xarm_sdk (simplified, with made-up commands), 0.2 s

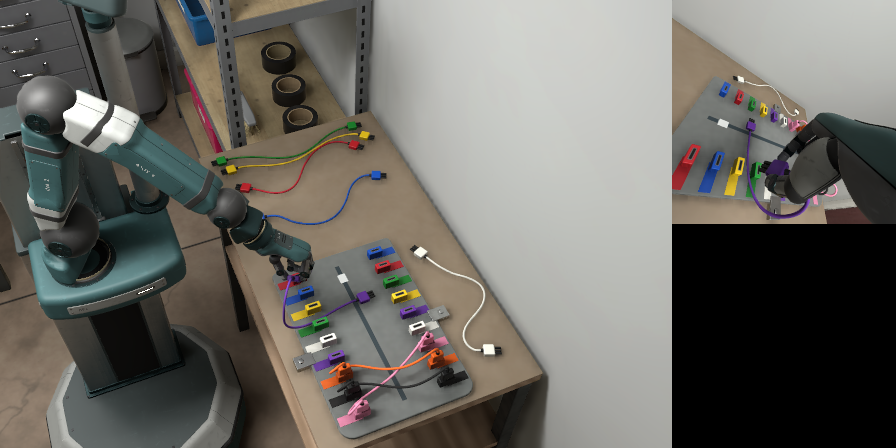R 284 399 162, 7 -1 -100, 44 90 2, 11, tips 16 29 124, 15 65 125, 7 45 63. Base. Camera 1187 125 1434, -60 24 -76, 38 93 0
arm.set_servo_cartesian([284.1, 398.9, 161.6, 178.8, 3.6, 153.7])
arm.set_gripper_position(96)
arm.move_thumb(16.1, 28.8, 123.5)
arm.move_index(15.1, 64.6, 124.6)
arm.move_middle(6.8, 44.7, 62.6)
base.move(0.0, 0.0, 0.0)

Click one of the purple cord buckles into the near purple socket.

arm.set_servo_cartesian([302.4, 404.6, 143.7, 179.3, 10.1, 161.3])
arm.set_gripper_position(0)
arm.move_thumb(17.1, 42.8, 119.5)
arm.move_index(18.1, 49.6, 119.6)
arm.move_middle(6.8, 44.7, 62.7)
